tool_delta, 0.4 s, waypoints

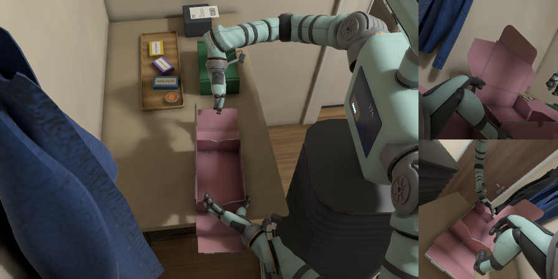R 23 887 771, -5 98 -20, -3 -20 -98, 23, tips 13 14 91, 14 63 92, 5 37 60. L 45 959 507, -11 23 97, 98 20 6, 81, tips 13 18 98, 18 -99 99, 4 -99 100. Base. Camera 1881, -1 80 59, 100 1 0

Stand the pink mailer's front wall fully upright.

R491471486493491500499t500501499i500501500m500500502 L495501501500500497500t503500500i500500500m490508502 B500500500
